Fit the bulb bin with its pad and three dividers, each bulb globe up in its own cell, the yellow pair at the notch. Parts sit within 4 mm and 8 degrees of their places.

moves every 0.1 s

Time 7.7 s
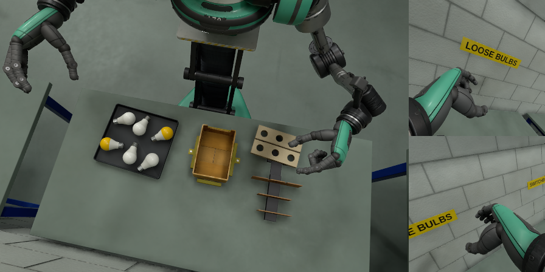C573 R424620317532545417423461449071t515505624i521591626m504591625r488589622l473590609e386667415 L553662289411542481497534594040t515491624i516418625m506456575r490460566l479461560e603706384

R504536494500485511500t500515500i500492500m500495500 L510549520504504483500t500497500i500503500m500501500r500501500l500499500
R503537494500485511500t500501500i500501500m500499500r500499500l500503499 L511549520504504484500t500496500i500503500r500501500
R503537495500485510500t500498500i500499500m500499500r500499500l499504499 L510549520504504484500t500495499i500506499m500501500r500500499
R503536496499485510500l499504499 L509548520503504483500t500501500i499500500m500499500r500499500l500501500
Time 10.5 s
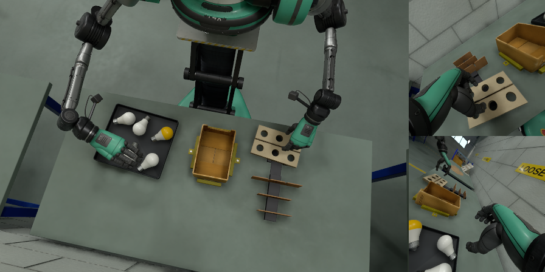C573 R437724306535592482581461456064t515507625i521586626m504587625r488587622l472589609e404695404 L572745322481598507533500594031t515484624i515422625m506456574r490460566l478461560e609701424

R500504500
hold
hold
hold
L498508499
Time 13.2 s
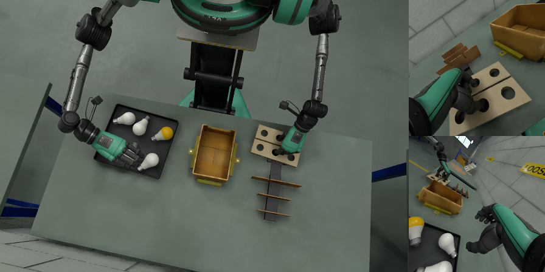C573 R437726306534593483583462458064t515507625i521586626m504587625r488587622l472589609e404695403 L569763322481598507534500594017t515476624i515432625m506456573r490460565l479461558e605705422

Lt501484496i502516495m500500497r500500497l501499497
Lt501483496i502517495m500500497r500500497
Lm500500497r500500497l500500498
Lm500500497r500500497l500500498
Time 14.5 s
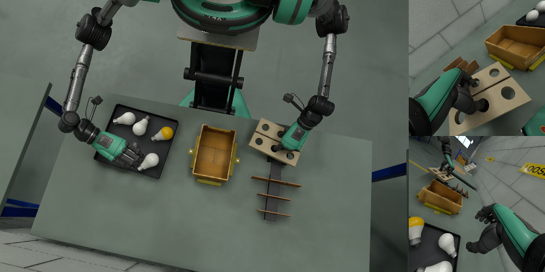C573 R437726306534593483583462458064t515507625i521586626m504587625r488587622l472589609e404695403 L565747321482598510549500587017t515476624i515433625m507455563r490458556l478458551e611702417

L480476496501518501500r500498499
L477481496501518501500
L475486495500518500500
L472492495500518500500
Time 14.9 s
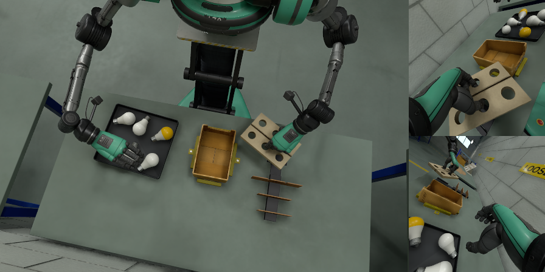C573 R437726306534593483583462458064t515507625i521586626m504587625r488587622l472589609e404695403 L555739320486598515571500571017t515476624i515433625m507455563r490457555l478458551e615700405

L470496494500518500500
L468498494500518501500
L467499494500518501500
L467499495500518501500
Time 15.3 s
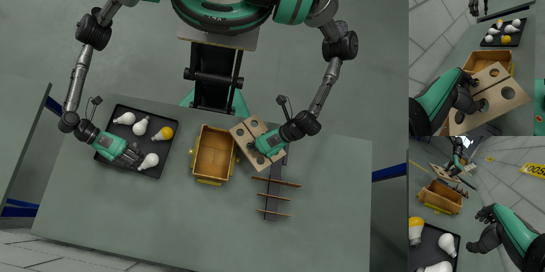C573 R437726306534593483583462458064t515507625i521586626m504587625r488587622l472589609e404695403 L544738318490598518585500552017t515476624i515433625m507455563r490457555l478458551e612701390

L467499495500517500500e479509469
L467499495500517500500
L467499494500518501500
L467500494500518501500
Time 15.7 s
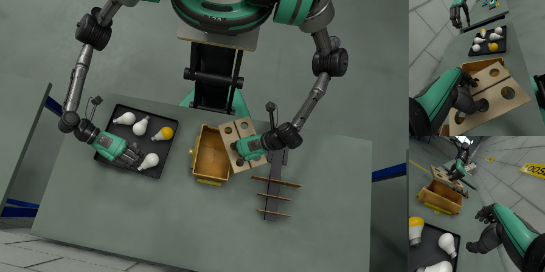C573 R437726306534593483583462458064t515507625i521586626m504587625r488587622l472589609e404695403 L528738316496598520597499525017t515476624i515433625m507455563r490457555l478458551e603704377

L467501495500518500500
L467502495500518500500
L468504495500517501500
L470507496500516501500
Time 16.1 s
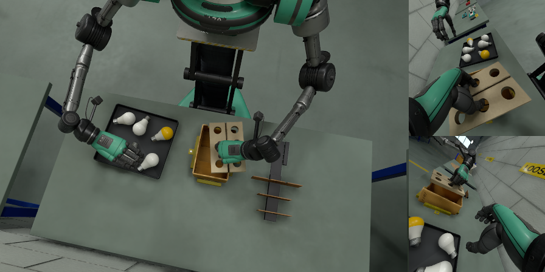C573 R437726305534593483583462458064t515507625i521586626m504587625r488587622l472589609e404695403 L515739314501598521600499498017t515476624i515433625m507455563r490457555l478458551e590705365

L474509497500515500500
L480508497500512500500
L486506498500509500500
L493503499
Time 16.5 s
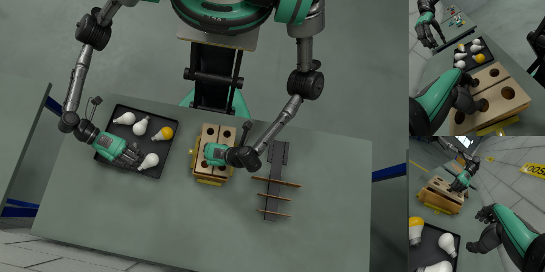C573 R437726305534593483583462458064t515507625i521586626m504587625r488587622l472589609e404695403 L506742313505598521598499480017t515476624i515433625m507455563r490457555l478458551e580704358

hold
hold
hold
hold
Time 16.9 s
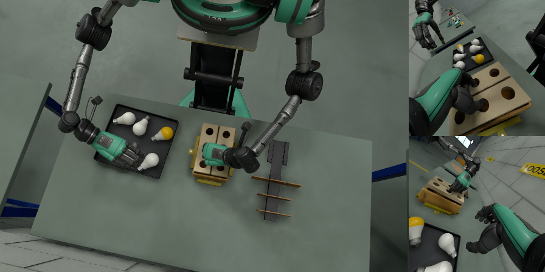C573 R437726306534593483583462458064t515507625i521586626m504587625r488587622l472589609e404695403 L505743313505598520598499479017t515476624i515433625m507455563r490457555l478458551e580704358

hold
L500502500
L500504499499500501500
L500505499
L500505499
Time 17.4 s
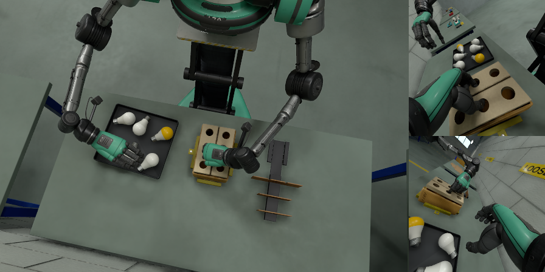C573 R437726306534593483583462458064t515507625i521586626m504587625r488587622l472589609e404695403 L505744313505598520598500479017t515476624i515433625m507455563r490457555l478458551e580704358

L500505500
L500505501
L500505501
L500505500t500483496
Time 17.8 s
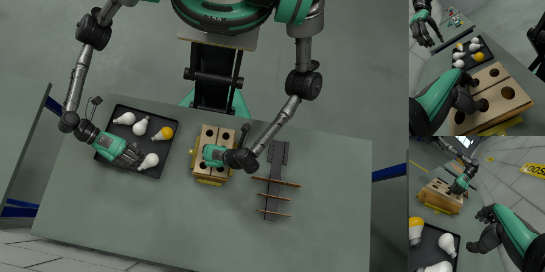C573 R437726305534593483583462458064t515507625i521586626m504587625r488587622l472589609e404695403 L505746313504598520598500479017t515476624i515433625m507455563r490457555l478458551e579705359

L500503500
hold
hold
hold
hold
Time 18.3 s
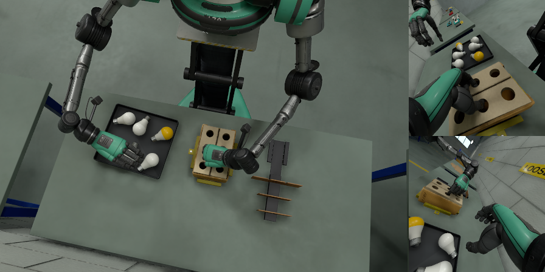C573 R437726306534593483583462458064t515507625i521586626m504587625r488587622l472589609e404695403 L505747313504598520598500479017t514476624i515433625m507455563r490457555l478458551e579705359

L501505500500499499500
L501510500
L500514501500499499500
L500516501
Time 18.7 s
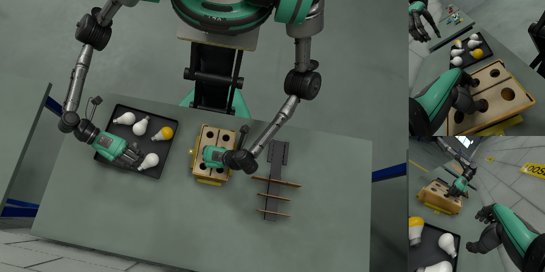C573 R437726306534593483583462458064t515507625i521586626m504587625r488587622l472589609e404695403 L505752313506598520598498480017t514476624i515433625m507455563r490457555l478458551e579705359

L500517500
L500516499
L500515500
L500515500
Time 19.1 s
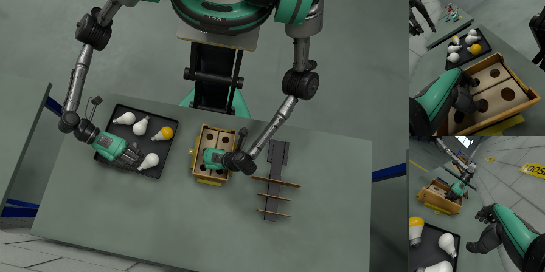C573 R437726306534593483583462458064t515507625i521586626m504587625r488587622l472589609e404695403 L505758313506598520598498480017t514476624i515433625m507455563r490457555l478458551e577706360

L500513500
L500510500
L500508501t502482496
L500507501
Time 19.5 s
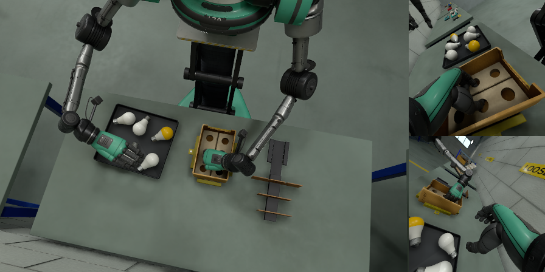C573 R437726306534593483583462458064t515507625i521586626m504587625r488587622l472589609e404695403 L505763313506598520598499480017t514476624i515432625m507455563r490457555l478458551e576707361

L500504500
Lt502487497i502512497
Lt501495499i501504499
Lt500501500i500499500
Li500499500
Lt500502500i500499500
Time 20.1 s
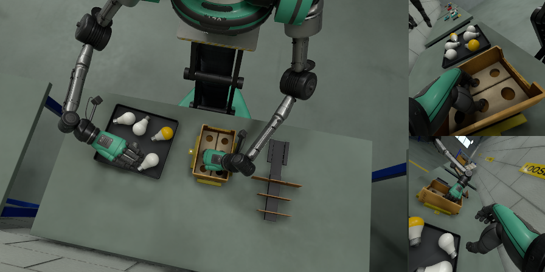C573 R437726306534593483583462458064t515507625i521586626m504587625r488587622l472589609e404695403 L505764312505598520598499480020t514478624i515430625m507455563r490457555l478458551e576707361

Lt500502500i500498500
Lt500506500i500494500m500500502r500501501l500501501
Lt500507500i500492500m500501506r500501502
Lt500505500i500492500m500502507r500502506l501502505
Lt500501500i500494500m500501507r500501504l501501504
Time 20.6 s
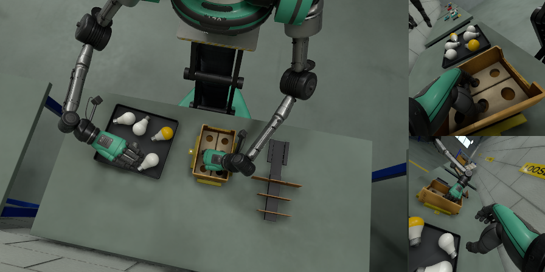C573 R437726306534593483583462458064t515507625i521586626m504587625r488587622l472589609e404695403 L505764313505598520598499480030t514484624i515423625m507456568r490458558l478460553e576707361

L500498500t501499500m500500505r500502506
L500490500m500500504r500501505l500501504
L500479500i500501500
L500470500i500503500
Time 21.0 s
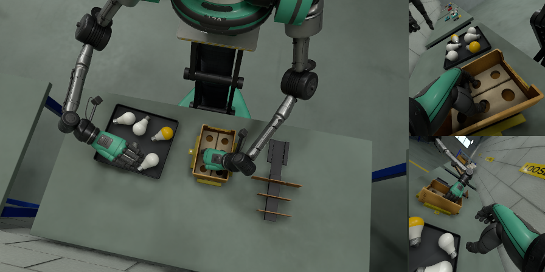C573 R437726305534593483583462458064t515507625i521586626m504587625r488587622l472589609e404695403 L505761312506598520598498480030t515483624i515420625m507457573r490460564l478461557e577706360

L500466500r500500501l501500501
L500465500
L500465500
L500470500
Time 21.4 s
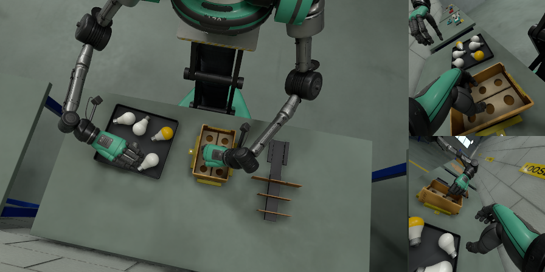C573 R437726306534593483583462458064t515507625i521586626m504587625r488587622l472589609e404695403 L505745313505598519598498480029t515483624i515423625m507457574r490460566l479461559e580704359

L500477500
L500487500
hold
hold
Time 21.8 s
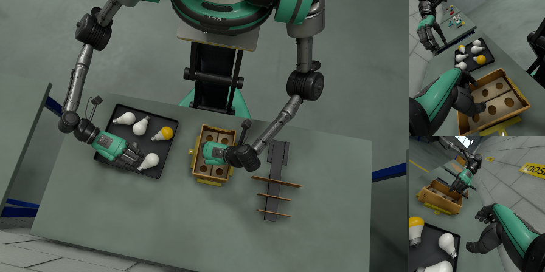C573 R437726306534593483583462458064t515507625i521586626m504587625r488587622l472589609e404695403 L506739313506598520598498480029t515483624i515423625m507457574r490460566l479461559e580703358

hold
Lt500501500i500499501m500500501
Lt500507501i502492502m499499512
Lt500517501i504485501m498490532
Lt500523500i505478499m499462547
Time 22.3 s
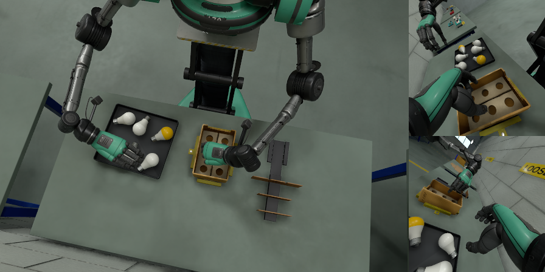C573 R437726306534593483583462458064t515507625i521586626m504587625r488587622l472589609e404695403 L505739313506598520598498480048t515495626i518411627m505453598r490460566l479461559e580703358

Lt500522498i506480498m501441537
Li505487498m502456518
Lm501473501
Lm500489499
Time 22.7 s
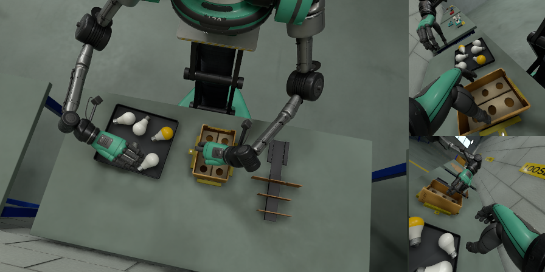C573 R437726306534593483583462458064t515507625i521586626m504587625r488587622l472589609e404695403 L505739313506598520598498480096t515512623i523394624m506399626r490460566l479461559e580703358

Lm500493499
Lt500495501i500503501m500501500
L504499499500497500500t500489502i500511502m500508500
L510499496499493499500t500484501i500516501m500512500
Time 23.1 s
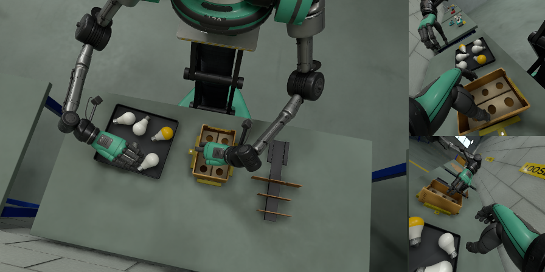C573 R437726305534593483583462458064t515507625i521586626m504587625r488587622l472589609e404695403 L507739312505598520599498483089t515504625i523402626m506400626r490460566l479461559e581703358

L516499494497489498500t500487500m500511500
L521498492496486497500t500490500i500510500m500512500
L523498491495483497500t500489500i500511500m500512500
L524499491495482497500t500486500i500512500m500512500
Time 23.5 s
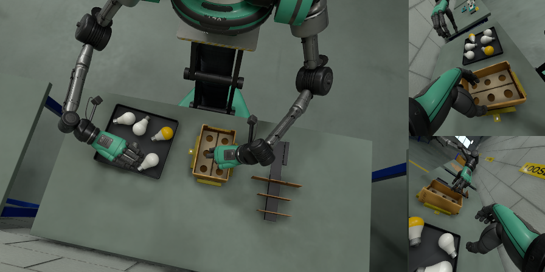C573 R437726306534593483583462458064t515507625i521586626m504587625r488587622l472589609e404695403 L515739308505599515600494505058t515489625i523418626m506416626r490460566l479461559e588704362

L524499491495483497500t500488500i500511500m500512500
L523500490496483497500t500490500i500512500m500512500
L523500490496483497500t500491500i500512500m500513500
L523500490495483497500t500492500i500506500m500506500
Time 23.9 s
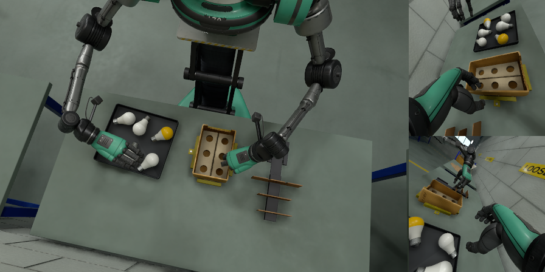C573 R437726306534593483583462458064t515507625i521586626m504587625r488587622l472589609e404695403 L525739304506599510595492531029t515476625i523432626m506431626r490460566l479461559e596704368

L523501491495483497500t500496500i500504500m500505500
L523502491496483497500t500500499
L523502491496483497500t500495499i500504499m500505499r500500499
L523502491495483497500t500499500i500501500m500501500r500500501e508502514
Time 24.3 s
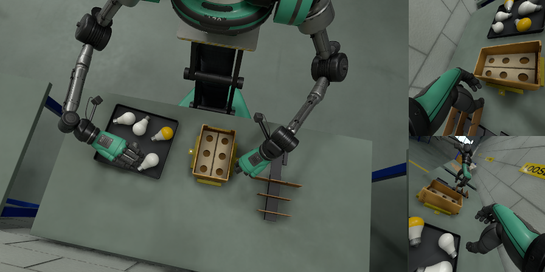C573 R437726306534593483583462458064t515507625i521586626m504587625r488587622l472589609e404695403 L535739299508600505584491554021t515471624i523436625m506436625r490460566l479461559e602703373

L522503490495483497500
L522503491495483497500
L523503491495483497500i500499500
L523504491496483497500
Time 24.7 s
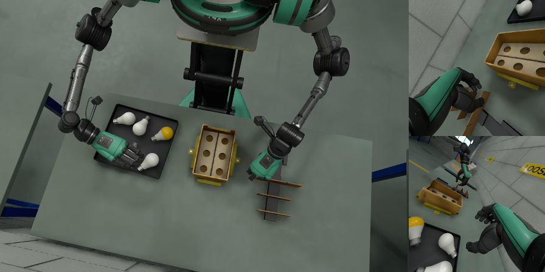C573 R437726306534593483583462458064t515507625i521586626m504587625r488587622l472589609e404695403 L544741295510599500567493574023t515472624i523435626m506435626r490460567l479461559e605704379

L523504490496483497500r500500499
L522504490495483497500
L522504491495483496500
L522503491495483496500
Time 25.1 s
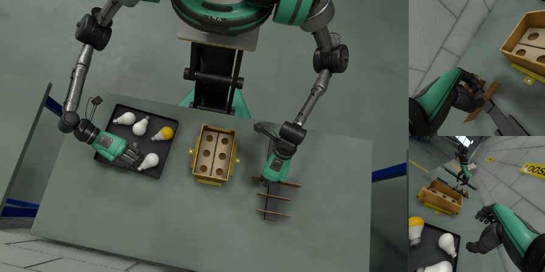C573 R437726306534593483583462458064t515507625i521586626m504587625r488587622l472589609e404695403 L554743290515599497546496589023t515472624i523435626m506435626r490460566l479461559e605705383

L522503491496483497500
L522503490496483497500
L519504492496486497500
L514503495497489498500
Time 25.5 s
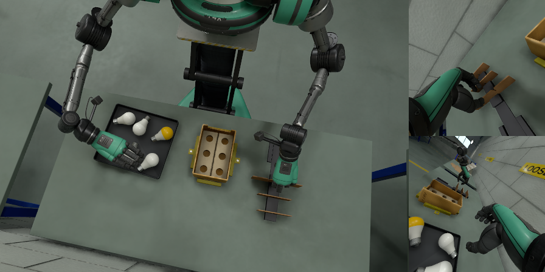C573 R437726306534593483583462458064t515507625i521586626m504587625r488587622l472589609e404695403 L562744287519598495526500596023t515472624i523435626m506435626r490460566l479461559e604707385

L508501497498494499500
hold
hold
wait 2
L500507500500499499500
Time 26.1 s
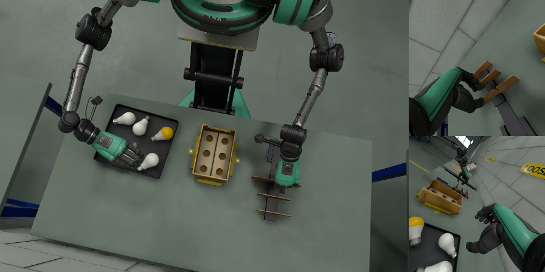C573 R437726306534593483583462458064t515507625i521586626m504587625r488587622l472589609e404695403 L564744286520598495521501598023t515472624i523435626m506435626r490460566l479461559e603707385

L500515500t500497500i500503500m500503500
L499518500t500496499i500502499m500502499
L499515500t501492498i500504499m500504498r500499498l500499499
L500514501t500499500i500501500m500501500r499500500l500500501
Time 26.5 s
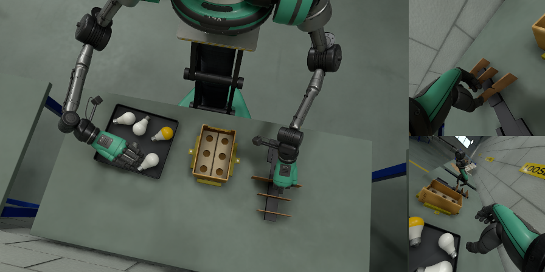C573 R437726306534593483583462458064t515507625i521586626m504587625r488587622l472589609e404695403 L564750286521598495520501598017t515469624i523437625m506437625r490460566l479461559e602708386

L500513501t500497500i500502500m500502500r500500499l500499500
L500513500t500495498i500503499m500503499r500500498l500500498
L500511500t500502500i501500500m500499500r500500501l500500501
L500507500i500498501m500498501l500501501
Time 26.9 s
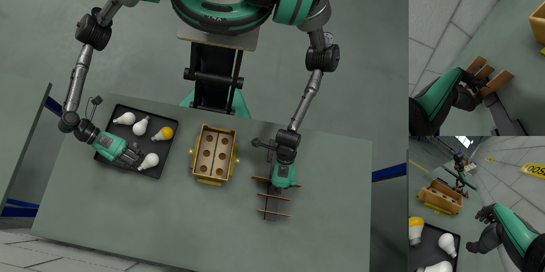C573 R437726306534593483583462458064t515507625i521586626m504587625r488587622l472589609e404695403 L564756286521598495520501598010t516464623i524440624m506440624r490460564l479461558e600709387

Lt499505502i500498501
hold
Lt500499501i500503500m500503500
Lt500494500i500505500m500505500
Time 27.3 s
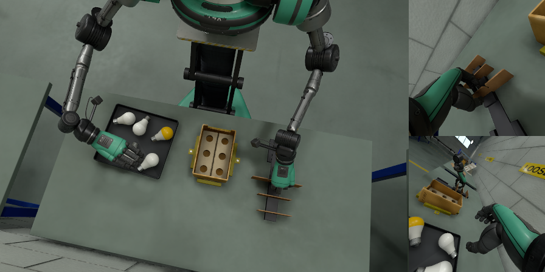C573 R437726306534593483583462458064t515507625i521586626m504587625r488587622l472589609e404695403 L564757286521598495520501598015t515468625i524439626m506439625r490460566l478461560e600709387

Lt500494500i500505500m500505500
Lt500494500i500506500m500505500
Lt500495500i500506500m500505500
Lt500495500i500506500m500505500
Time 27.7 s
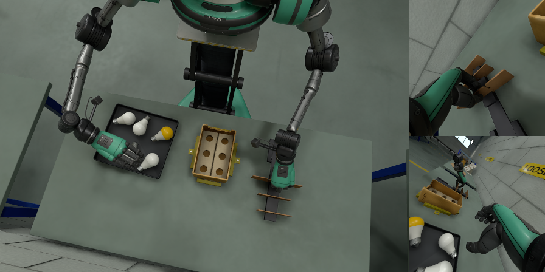C573 R437726306534593483583462458064t515507625i521586626m504587625r488587622l472589609e404695403 L564757286521598495520501598001t515462625i524446626m506445626r490460566l478461560e600709387

Lt500497499i500502499m500501499
Lt501494498i499502499m500502499r500500499
Lt501490496i499504498m500503498r500500497l501499498
Lt501488496i498506498m500505498
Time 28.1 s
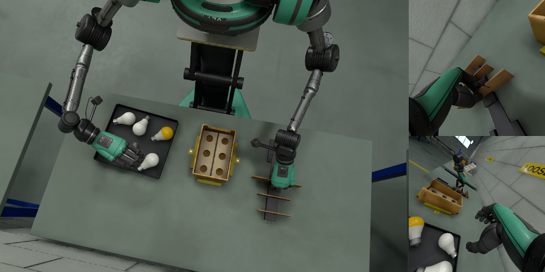C573 R437726306534593483583462458064t515507625i521586626m504587625r488587622l472589609e404695403 L564757286521598495520501598000t515460624i524446626m506446625r490460564l479461558e600709387

Lt501490496m500505497r500500497l501499497
L500498500t501489496i498507497m499506497r500500497
L500491500l500500498
L500482500r500500497l500500498
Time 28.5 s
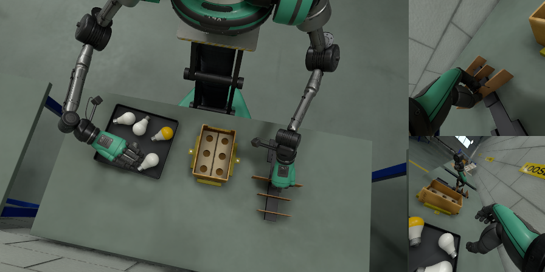C573 R437726306534593483583462458064t515507625i521586626m504587625r488587622l472589609e404695403 L563754286521598495520501598000t515460624i523447625m506446625r490460561l479460555e601709387

L499475500501501499500
L498472501501502499500m500505498r500499497l500499498
L493473503500506500500
L488477506500510501500i499506498r500499498l500499498
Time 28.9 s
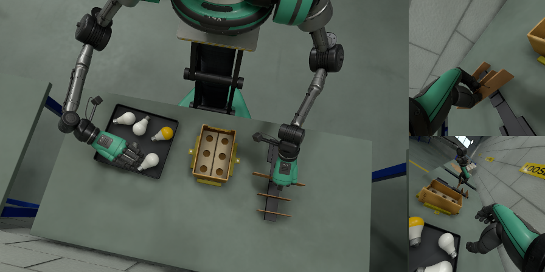C573 R437726305534593483583462458064t515507625i521586626m504587625r488587622l472589609e404695403 L562744286521598494525501597000t515460624i523447625m506446625r490459558l478459553e603707385

L483482509500514501500
L480486510500516500500r500499498l500499498
L478488511500517500500
L478489511500518501500
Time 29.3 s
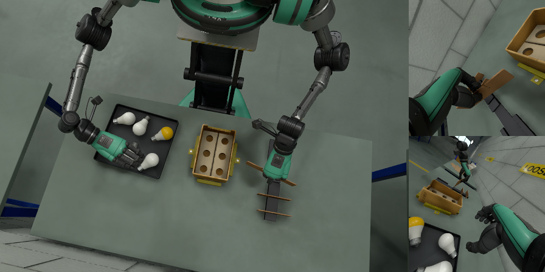C573 R437726306534593483583462458064t515507625i521586626m504587625r488587622l472589609e404695403 L553737291519598489548501588000t515460624i524447626m506446625r490458556l478458551e606705384

L478489511500518501500r499498499
L478489510500517501500
L478490510500517501500
L479491511500518501500
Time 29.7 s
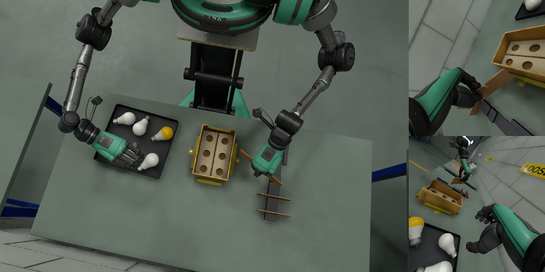C573 R437726306534593483583462458064t515507625i521586626m504587625r488587622l472589609e404695403 L545734295515598485567501575000t515460624i524447626m506446625r489457556l478458551e609702383

L479492511500518501500
L478494511500518501500
L478496511500517501500
L478496511500517501500
